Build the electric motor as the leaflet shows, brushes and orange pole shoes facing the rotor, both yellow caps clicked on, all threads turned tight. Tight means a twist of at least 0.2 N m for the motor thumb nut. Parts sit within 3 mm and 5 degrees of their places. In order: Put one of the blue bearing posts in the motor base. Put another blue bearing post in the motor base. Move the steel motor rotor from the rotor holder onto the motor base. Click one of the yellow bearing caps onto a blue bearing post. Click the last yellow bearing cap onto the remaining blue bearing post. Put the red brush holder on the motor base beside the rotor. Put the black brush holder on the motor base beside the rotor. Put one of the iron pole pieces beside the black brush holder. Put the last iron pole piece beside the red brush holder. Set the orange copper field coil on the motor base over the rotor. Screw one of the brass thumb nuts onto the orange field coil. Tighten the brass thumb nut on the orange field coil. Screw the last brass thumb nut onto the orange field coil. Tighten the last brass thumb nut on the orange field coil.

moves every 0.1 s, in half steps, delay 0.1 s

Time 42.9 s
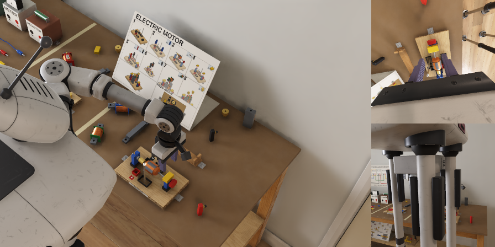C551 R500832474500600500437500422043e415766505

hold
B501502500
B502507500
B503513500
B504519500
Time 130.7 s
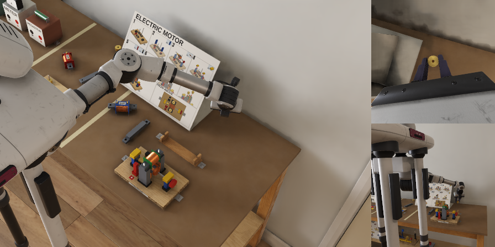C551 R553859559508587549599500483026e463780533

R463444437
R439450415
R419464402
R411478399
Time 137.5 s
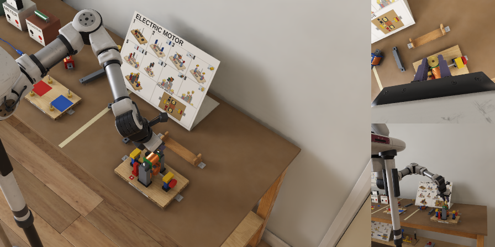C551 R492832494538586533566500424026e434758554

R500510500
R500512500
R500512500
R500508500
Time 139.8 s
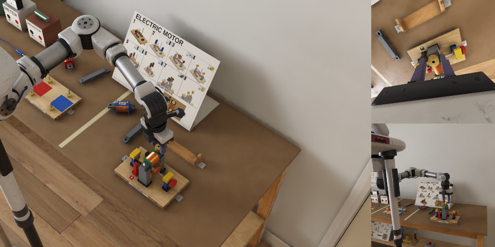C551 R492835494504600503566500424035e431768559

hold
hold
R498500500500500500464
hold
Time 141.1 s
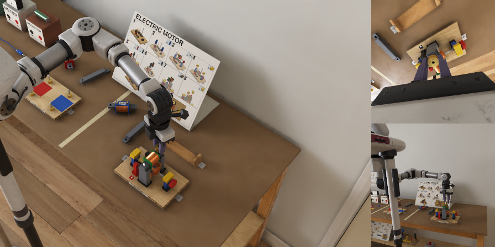C551 R492836493500600499549499413025e431771560

R498502502502620500500
R498502502502620500500
R498502504502620502500
R498502504502620502500
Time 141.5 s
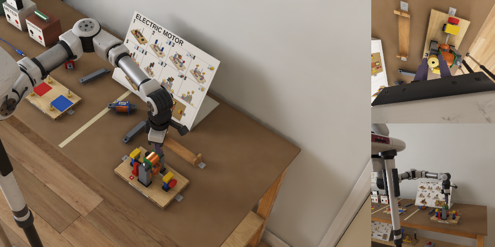C551 R492836493500600499479499402025e431772560

R498502504502620500500
R499502506502620500500e500508500
R499502506502620500500
R499502506504618500500
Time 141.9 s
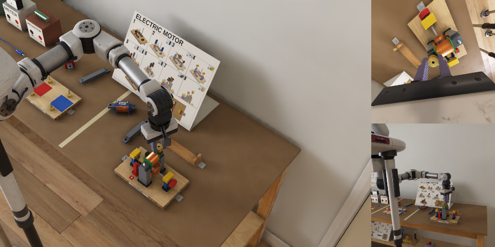C551 R492836493499600499409499459025e431773560

R501502506504618500500
R501502506502620500500
R501502506502620500500
R501502506502620500500
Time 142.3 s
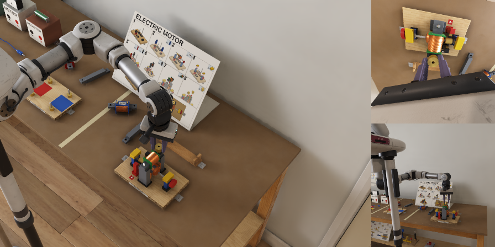C551 R491836493500600500408500540025e431774560

R503502506502620498500
R503502506502620498500
R503502506502618498500
R503504506502618498500
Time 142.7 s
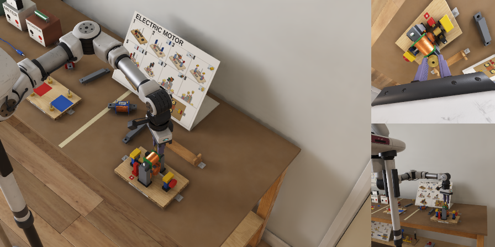C551 R491836493500600500458500591025e431775560

R502504504502618498500
R502504504502608498500e498508502
R502504504502594500510
R502504504502568500509
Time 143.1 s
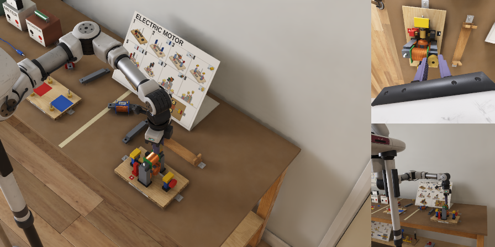C551 R491836493501600499543500590025e431775560

R502502504502544498500
R502502502502522498500
R502500500
hold
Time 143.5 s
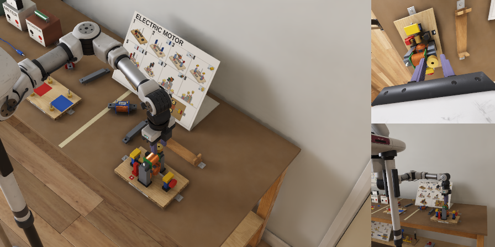C551 R492836494501600500566500575034e430776560

hold
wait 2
R500500500500450500500
R500500500498400500500
R500500500498374500500e500500500
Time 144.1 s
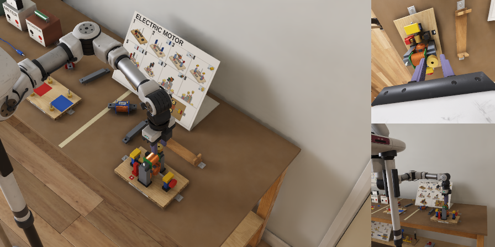C551 R492836494501600500558499582034e431776560

R500500502500372500500
R500500500500372500500
R500500500500372500500
R498500500498372500500e500500500
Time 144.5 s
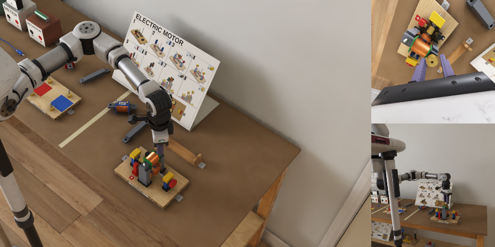C551 R492836494501600501473499596034e431775560

R498500500498372500500
R500498500498372500500
R500498500500372500500
R500500500500372500500e500498500
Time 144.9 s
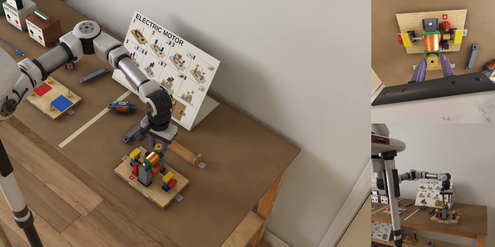C551 R492836494500600501408499538034e431774560

R500500500500372500500
R500500500500372500500
R500498498500374498500
R500500498500374498500e498498502
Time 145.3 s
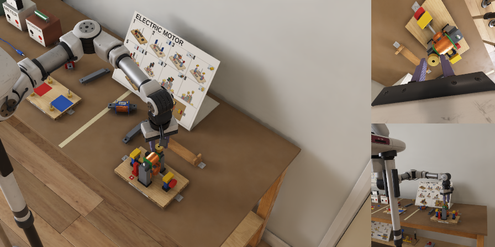C551 R492836494499600501413499451034e431773559

R500500500498372500500
R500500500498372500500
R500500500500372500500
R500498500500372500500
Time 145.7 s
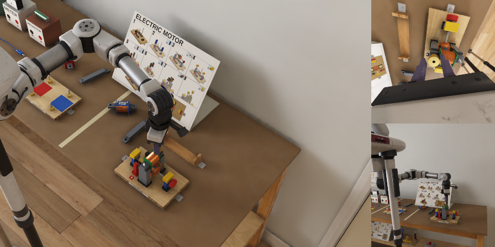C551 R492836494499600499483499401034e431772560

R500500500500372500500
R500500500500372500500e498498502
R500500500500372500500
R500498500500372498500
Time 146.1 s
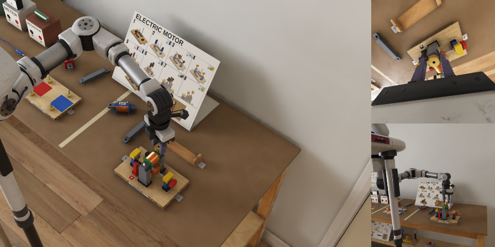C551 R492836494499600499567500425034e431770560

R500500500500374500500
R500500500498388500500
R500500500498404500465
R500500500500432500500
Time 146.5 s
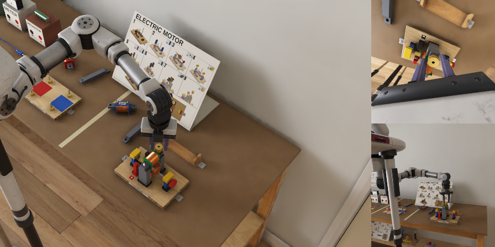C551 R492836494500600499600500502034e431768560

R500500500500458500500
R500500500500480500500
hold
hold
